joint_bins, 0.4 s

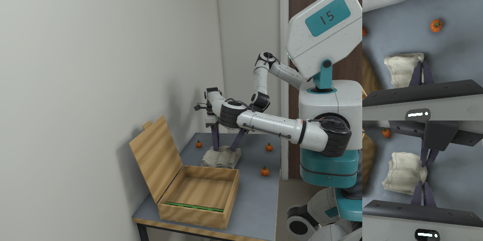R joints 121 16 -109 122 -101 68 109, 424 -2 37, 49 10 -87, 4 -99 -9, 7. L joints 103 2 -97 65 -77 95 65, 506 0 34, -1 10 -100, 4 -99 -10, 7. Torso joints 196. Base. Camera 120 1075 609, 43 -83 -34, -90 -41 -14

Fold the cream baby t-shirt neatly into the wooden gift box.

133 125 136 122 140 134 121 14 134 133 132 131 131 132 126 14 128 128 128 128
